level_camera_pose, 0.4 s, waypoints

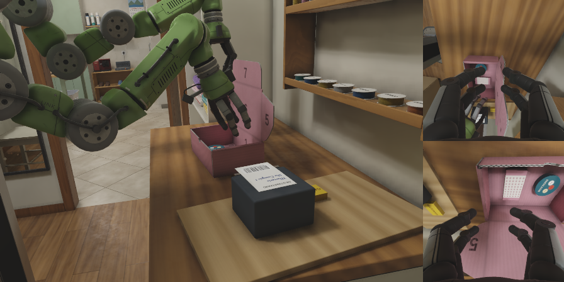R 49 225 785, 39 92 8, -31 5 95, 58, tips 18 -37 147, 18 37 147, -18 37 147, -18 -37 147. L 18 112 1024, 6 99 -13, 95 -1 33, 29, tips 18 23 147, 18 -22 147, -18 -23 147, -18 23 147. Base. Camera 1193, -2 32 95, 100 6 0
R512556446539592508469505595058t500500500i500500500m500500500r500500500 L505528506506599487595499533029t500500500i500500500m500500500r500500500 B500500500

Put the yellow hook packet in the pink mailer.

R528556409521598504469503595060r500499500 L505528506506599487595499533030
